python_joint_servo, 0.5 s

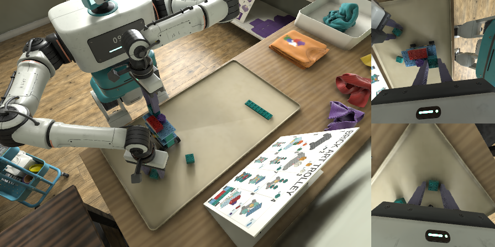R joints 97 27 -107 86 -82 77 -74, 507 -126 29, 0 0 -100, -75 -66 0, 48. L joints 111 13 -91 106 110 -88 8, 340 -10 169, 0 0 -100, -100 -8 0, 30. Torso joints 259. Base. Camera 804 -149 761, -47 27 -84, 56 83 -5
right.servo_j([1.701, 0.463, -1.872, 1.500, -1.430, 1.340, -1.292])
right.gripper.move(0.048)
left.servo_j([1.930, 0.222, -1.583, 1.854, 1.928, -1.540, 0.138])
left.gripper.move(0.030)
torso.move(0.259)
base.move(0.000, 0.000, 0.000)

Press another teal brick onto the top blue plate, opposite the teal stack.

right.servo_j([1.688, 0.461, -1.875, 1.491, -1.437, 1.331, -1.299])
right.gripper.move(0.000)
left.servo_j([1.908, 0.217, -1.599, 1.860, 1.903, -1.522, 0.143])
left.gripper.move(0.000)
